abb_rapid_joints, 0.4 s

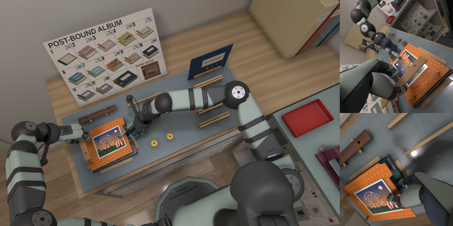R joints 103 4 81 85 48 -18 84, 455 185 69, -9 95 -31, 6 -31 -95, 3, tips 13 32 105, 18 48 106, 3 48 106, -11 48 103. L joints 150 37 0 86 -9 -70 -100, 477 320 133, 0 1 -100, 0 100 1, 17, tips 13 -25 104, 20 -54 105, 5 -54 105, -8 -35 49. Torso joints 637. Base. Camera 154 119 952, 33 -15 -93, -40 -92 1
T_ROB_R: MoveAbsJ [102.9,4.1,81.5,84.9,47.6,-18.5,84.3], vmax, fine, tool0;
T_ROB_R: g_MoveTo 3.3;
T_ROB_R: Set_thumb [13.2,32.0,104.5];
T_ROB_R: Set_index [18.4,48.2,105.9];
T_ROB_R: Set_middle [2.6,47.7,105.9];
T_ROB_R: Set_ring [-10.7,48.1,102.6];
T_ROB_L: MoveAbsJ [150.1,37.4,-0.1,86.1,-8.5,-70.0,-99.7], vmax, fine, tool0;
T_ROB_L: g_MoveTo 16.8;
T_ROB_L: Set_thumb [12.7,-24.8,104.0];
T_ROB_L: Set_index [19.7,-54.5,105.1];
T_ROB_L: Set_middle [5.2,-54.1,104.8];
T_ROB_L: Set_ring [-8.4,-34.9,48.9];
Set_torso [637.5];
Set_base [0.0,0.0,0.0];

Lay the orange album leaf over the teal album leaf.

T_ROB_R: MoveAbsJ [108.2,-3.3,78.6,80.3,57.0,-20.9,90.7], vmax, fine, tool0;
T_ROB_R: g_MoveTo 14.5;
T_ROB_R: Set_thumb [13.2,25.4,103.5];
T_ROB_R: Set_index [18.4,54.6,105.0];
T_ROB_R: Set_middle [2.6,54.3,105.0];
T_ROB_R: Set_ring [-10.7,54.7,102.6];
T_ROB_L: g_MoveTo 2.2;
T_ROB_L: Set_thumb [12.8,-29.7,102.9];
T_ROB_L: Set_index [19.1,-51.7,104.0];
T_ROB_L: Set_middle [5.1,-51.4,104.0];
T_ROB_L: Set_ring [-8.4,-34.9,48.8];
Set_base [-0.1,0.2,0.0];
